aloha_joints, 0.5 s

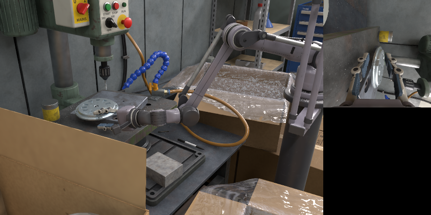R joints -51 76 150 112 -42 -16, 570 468 212, 95 18 -25, 25 4 97, 41. Camera -205 1129 726, 55 -72 -42, -79 -61 1
[-0.888, 1.325, 2.615, 1.959, -0.736, -0.286, 0.38]

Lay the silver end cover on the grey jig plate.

[-0.919, 1.020, 2.432, 2.214, -0.840, -0.457, 0.85]
